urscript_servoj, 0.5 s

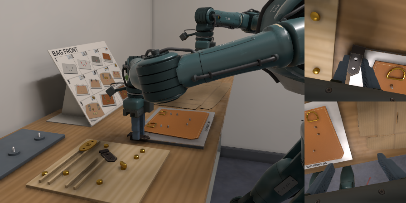R joints 92 71 -85 130 -85 95 -121, 338 -270 167, 0 0 -100, 0 -100 0, 92. L joints 74 23 -88 87 75 -86 61, 480 71 26, 0 0 -100, -6 -100 0, 27. Torso joints 367. Base. Camera 188 841 371, 29 -91 -28, -95 -30 -1
servoj([1.6072, 1.2475, -1.4846, 2.2746, -1.4838, 1.6519, -2.1104]) # right
rq_move(43) # right
servoj([1.2940, 0.3995, -1.5283, 1.5162, 1.3156, -1.4925, 1.0581]) # left
rq_move(193) # left
set_torso([0.367])
set_base([0.000, 0.000, 0.0000])

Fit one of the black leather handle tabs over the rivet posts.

servoj([1.6102, 1.2481, -1.4824, 2.2735, -1.4797, 1.6549, -2.1116]) # right
servoj([1.3642, 0.2807, -1.5130, 1.5056, 1.3708, -1.5608, 1.1708]) # left
rq_move(223) # left
set_torso([0.366])
